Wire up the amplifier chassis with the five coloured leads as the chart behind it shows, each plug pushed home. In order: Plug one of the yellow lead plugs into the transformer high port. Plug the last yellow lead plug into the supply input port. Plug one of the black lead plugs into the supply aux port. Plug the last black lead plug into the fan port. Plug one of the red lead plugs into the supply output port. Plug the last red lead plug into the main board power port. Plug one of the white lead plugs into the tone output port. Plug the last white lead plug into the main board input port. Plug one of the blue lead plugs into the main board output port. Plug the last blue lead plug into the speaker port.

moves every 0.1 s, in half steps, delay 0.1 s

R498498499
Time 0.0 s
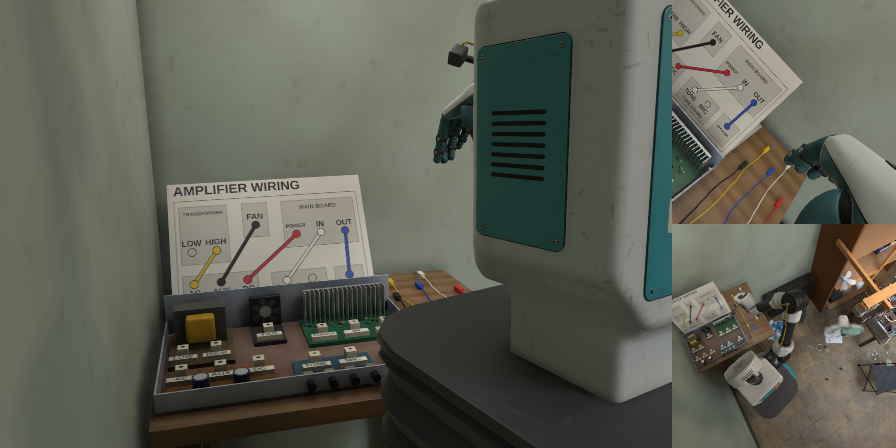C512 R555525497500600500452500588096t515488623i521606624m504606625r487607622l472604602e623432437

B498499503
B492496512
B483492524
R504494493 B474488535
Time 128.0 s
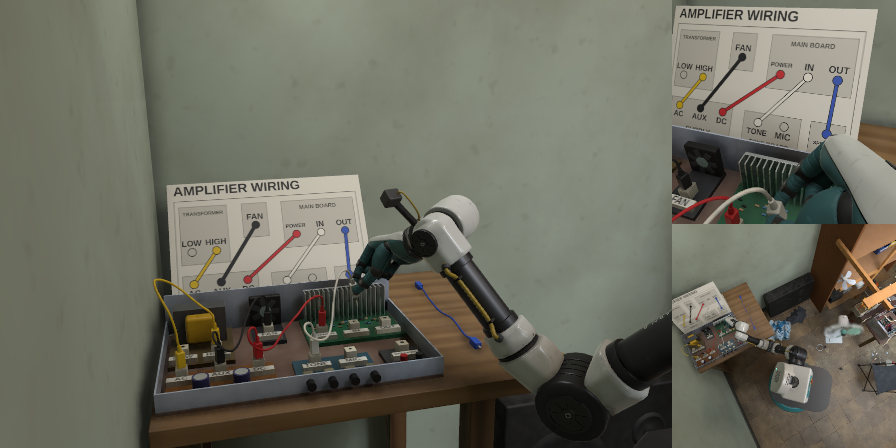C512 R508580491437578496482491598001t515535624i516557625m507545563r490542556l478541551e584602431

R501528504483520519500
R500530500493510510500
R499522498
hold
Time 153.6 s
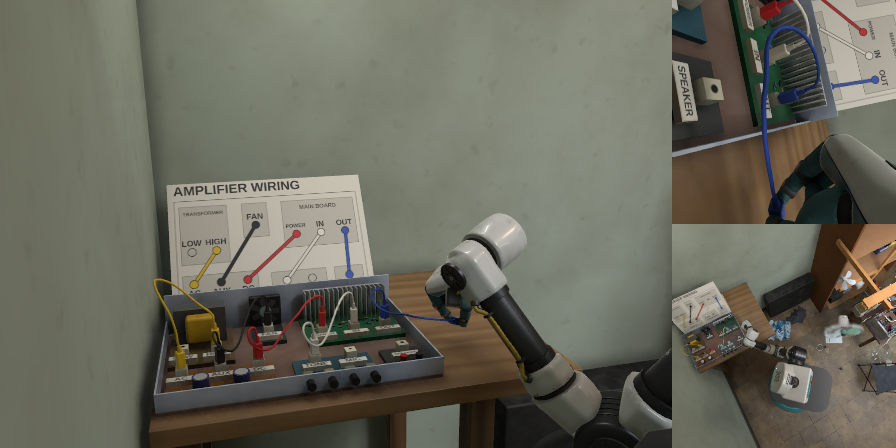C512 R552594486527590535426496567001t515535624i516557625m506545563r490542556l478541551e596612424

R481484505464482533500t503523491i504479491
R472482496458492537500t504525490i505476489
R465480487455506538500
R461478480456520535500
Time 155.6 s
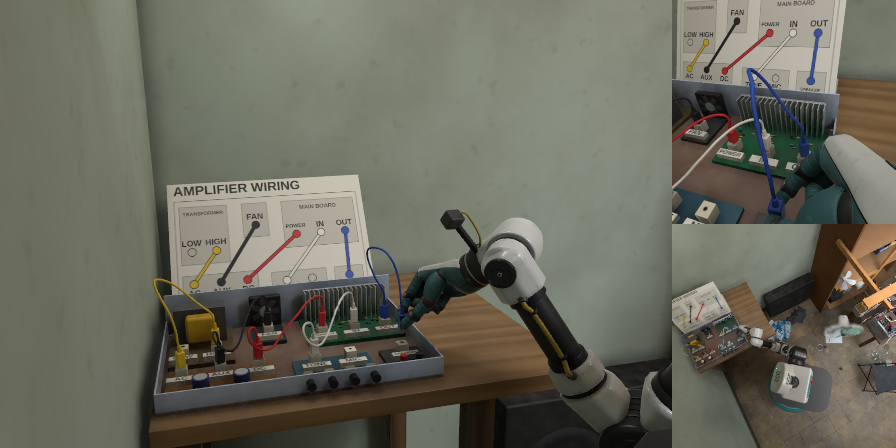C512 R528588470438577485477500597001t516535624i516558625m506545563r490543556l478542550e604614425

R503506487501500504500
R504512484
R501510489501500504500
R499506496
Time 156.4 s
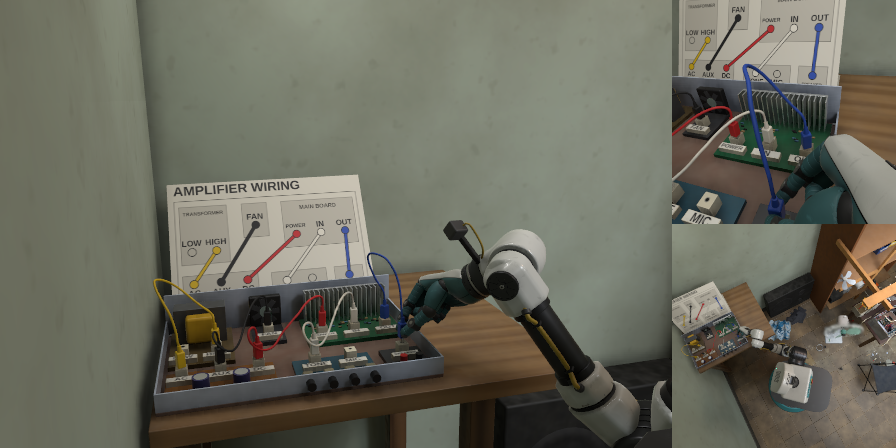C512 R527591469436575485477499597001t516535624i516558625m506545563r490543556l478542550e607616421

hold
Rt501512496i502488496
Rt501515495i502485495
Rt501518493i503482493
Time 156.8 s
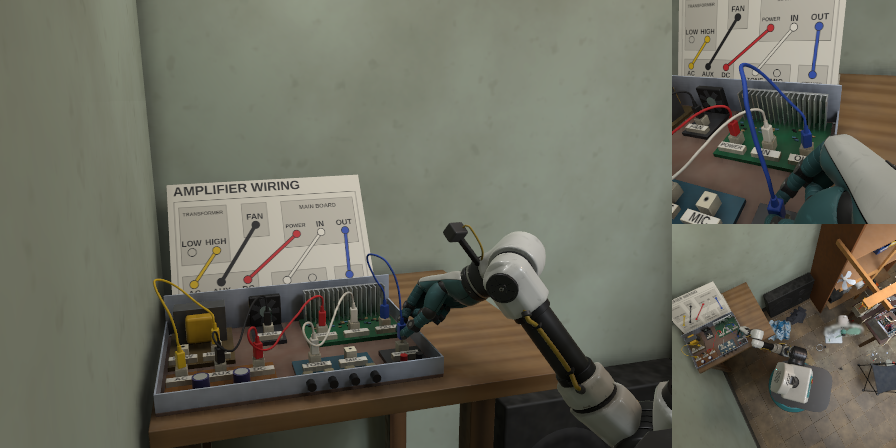C512 R527592469436575485477499597001t516535624i516558625m506545563r490543556l478542550e607616420

Rt502521492i504479491
R501502498t503531486i506470485l501499501
R501506496t504533484i507468482
R503512495i507467482
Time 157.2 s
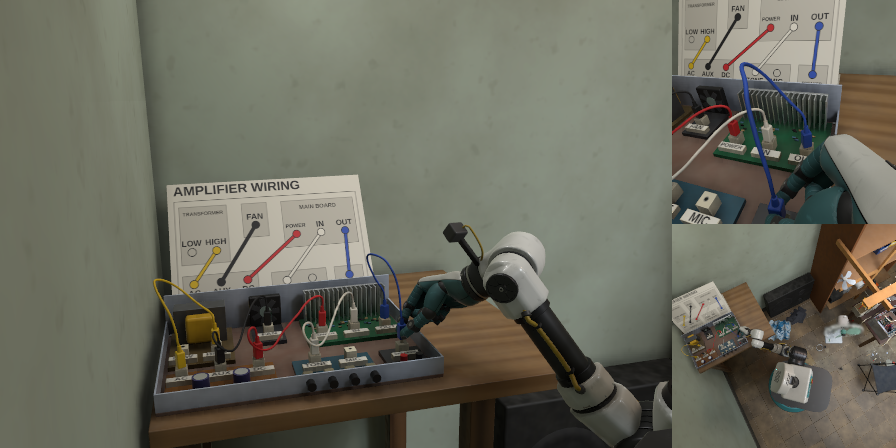C512 R527592469436575486477499597000t516536624i516557625m506545563r490543556l478542551e607616420

R500514494
R500518494
R498522494
hold
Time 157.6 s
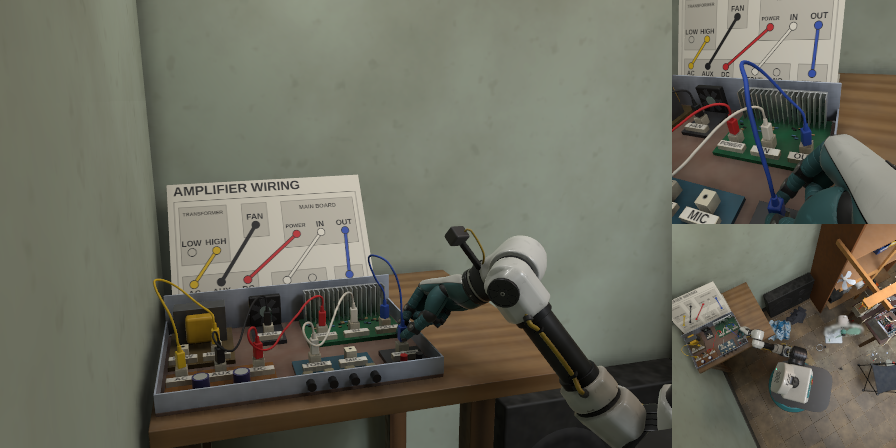C512 R528594469435575486477498597000t516536624i516558625m506545563r490543556l478541551e608617419

R500514494
hold
hold
R499506496t501520492i504479491
R499500496t500503499i500496499
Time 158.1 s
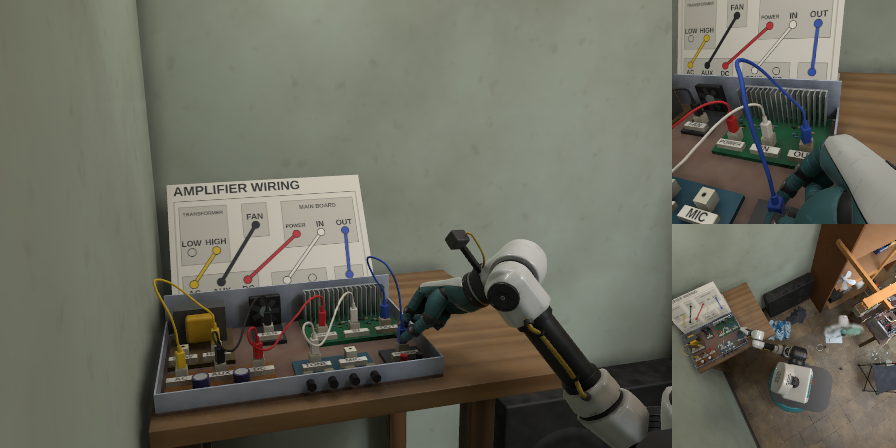C512 R528594469435575486477498597000t517537624i516558625m506545563r490543556l478541551e609617419

R501498496t500498500i500502500
R505496496t500496500i500504500
R514486498t500492500i500507500m500500502r500499501l500499501
R526476503500502500500t499490500i500509499r500500503l500499504
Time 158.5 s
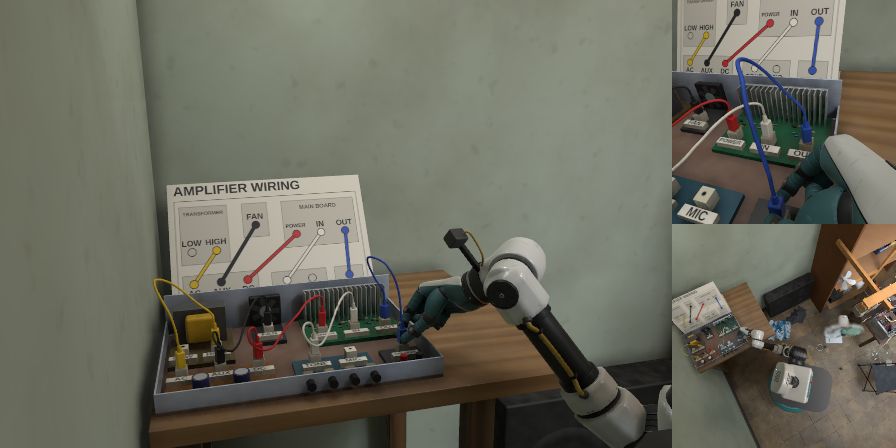C512 R528594469436575485477499597003t517534624i516561626m506545563r490543556l478541551e609617419

R541464507500514500500m500499507r500499504l500499503
R551462511500526500500t499496500i499503500m500499504r500498507l501499506
R549462511500536500500m500499508
R546470514502540499500m500500502r500500503l501499504
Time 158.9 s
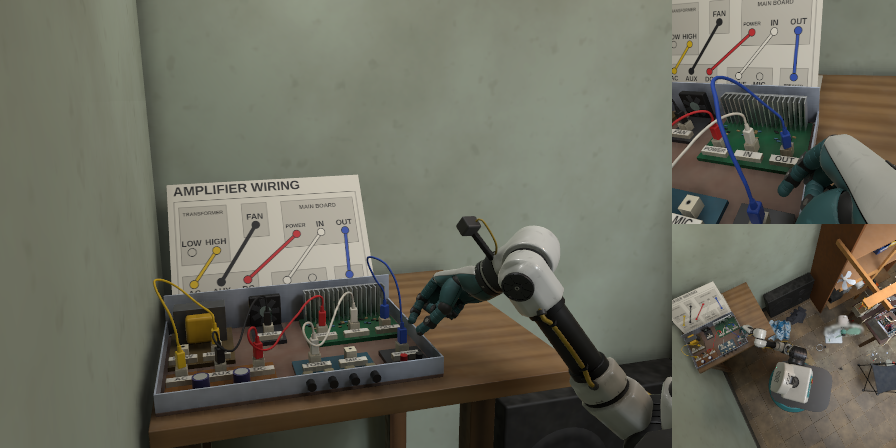C512 R535589470435575491485499599016t516525624i515570625m506544568r490542560l478540555e613616424

R545474520500542500500i500499500m500500502r500500502l500500502
R547476528500542500500m500500502r500500502
R553476539500540500500l500500501
R554480545501532498500r500499501
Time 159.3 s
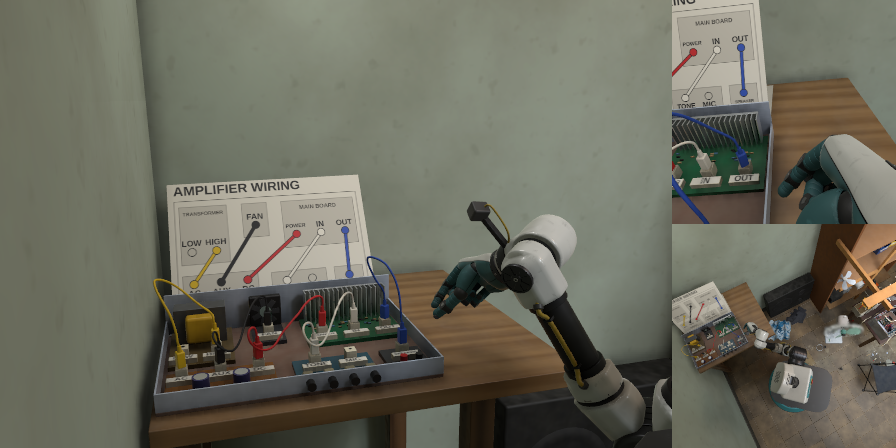C512 R544584475435575509512499599016t515525624i515569626m507543571r490541565l479539559e608616422

R545484543501522498500m500500502
R533488534
R517492516500504500500
hold
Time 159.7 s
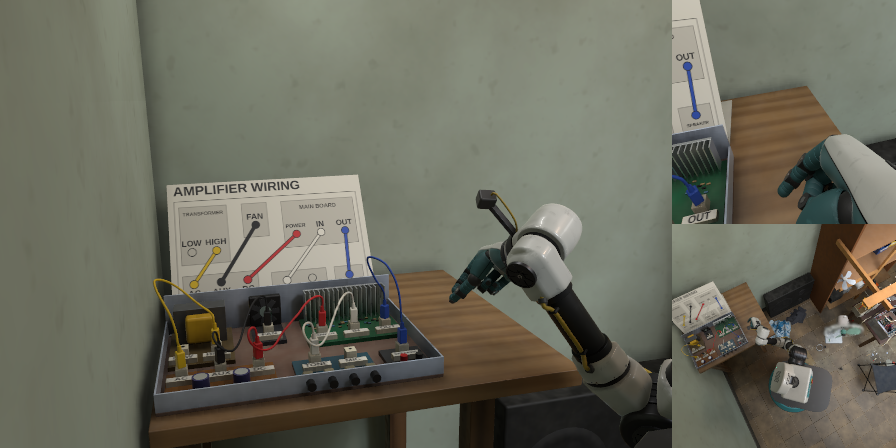C512 R552582484437576519528499596016t515525624i515569626m507543574r490540566l479539560e618612434

hold
hold
R499498498
hold
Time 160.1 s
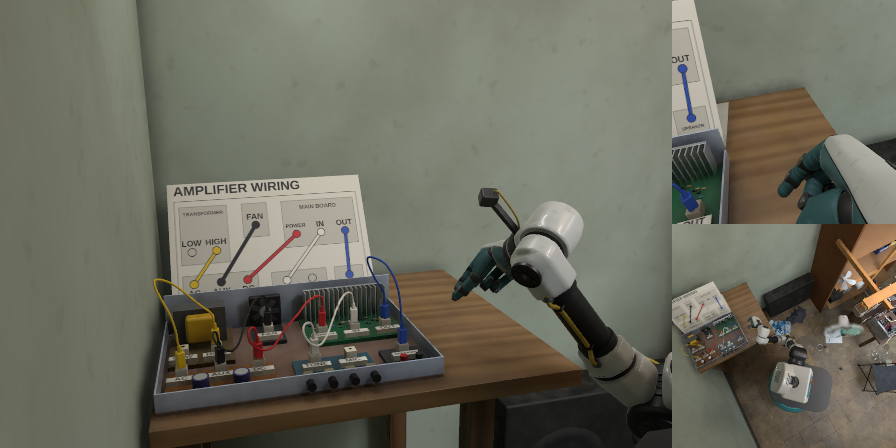C512 R553581485437576519528499596016t515525624i515569626m507543574r490540566l479539560e620611436

hold
hold
hold
hold
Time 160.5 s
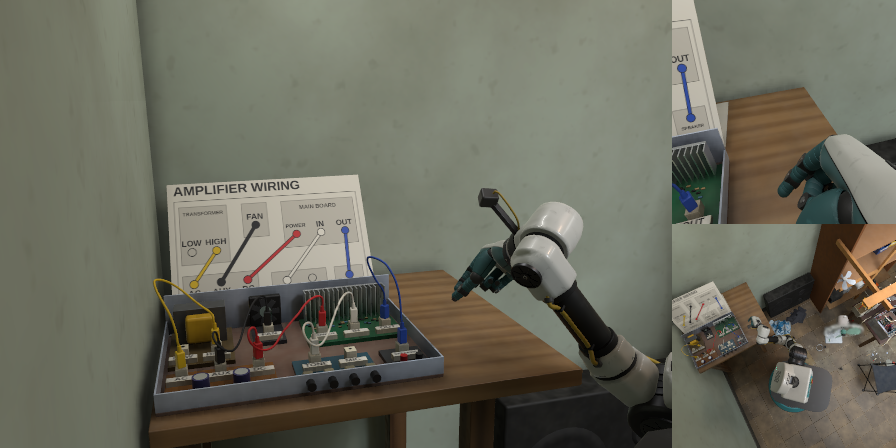C512 R553582485438576519528499596016t515525624i515569626m507543574r490540566l479539560e620610437

hold
hold
hold
hold
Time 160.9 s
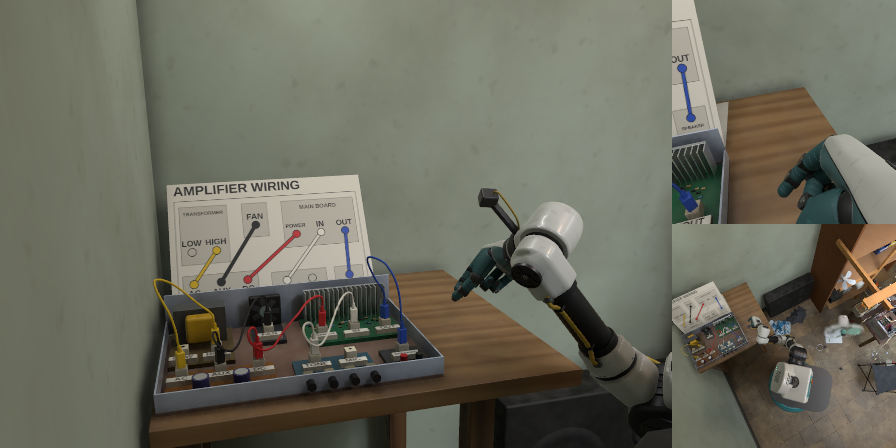C512 R553582485438576519528499596016t515525624i515569626m507543574r490540566l479539560e620610436

hold
hold
hold
hold
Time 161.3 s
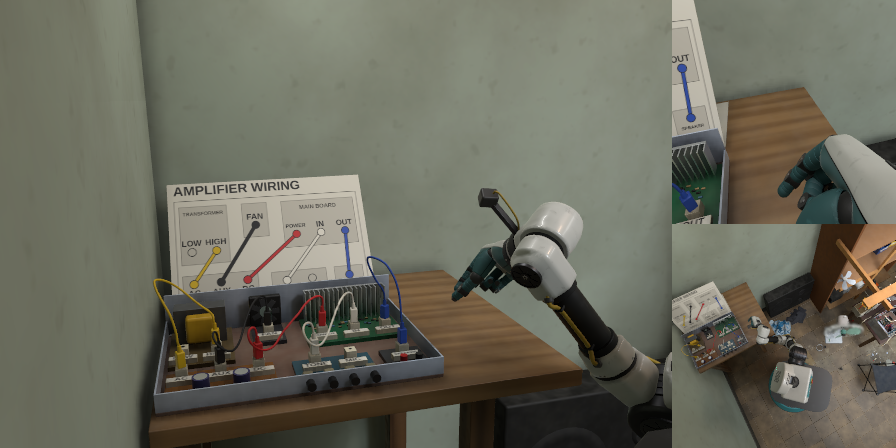C512 R553582485438576519528499596016t515525624i515569626m507543574r490540566l479539560e620610436

done
